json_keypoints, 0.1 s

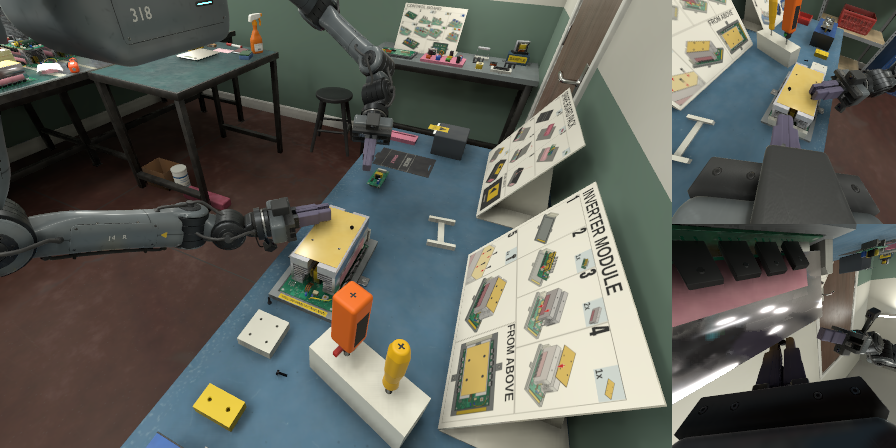R 336 49 120, 77 64 4, -64 77 1, 8. L 376 200 176, 22 -84 -50, -97 -26 0, 0. Base. Camera 579 -473 584, -29 70 -65, 91 41 4
{"right": {"points": [243.6, -27.6, 114.6, 344.7, 38.5, 119.9, 326.6, 60.1, 120.1]}, "left": {"points": [348.9, 300.0, 235.8, 365.9, 197.0, 175.8, 385.2, 202.1, 175.8]}, "base": [0.0, 0.0, 0.000]}

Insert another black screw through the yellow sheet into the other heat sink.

{"right": {"points": [245.0, -28.0, 115.5, 345.2, 39.1, 120.0, 328.8, 58.8, 120.2]}, "left": {"points": [349.0, 299.9, 235.8, 365.9, 196.8, 175.8, 385.3, 202.0, 175.8]}, "base": [0.1, 0.1, 0.000]}
